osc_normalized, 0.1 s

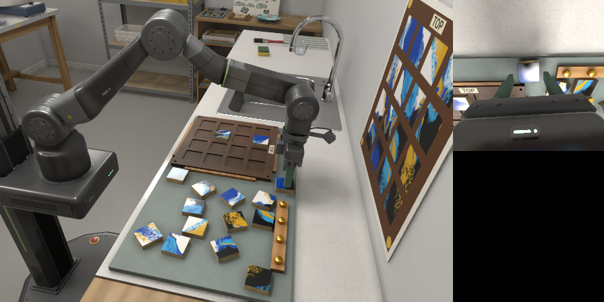R 750 18 65, 0 0 -100, 5 -100 0, 63. Base. Camera 676 -714 642, -11 81 -58, 98 17 5

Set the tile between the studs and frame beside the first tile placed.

[0.001, 0.000, -0.051, 0.000, 0.000, 0.000, -0.14, 0.000, 0.000, 0.000]
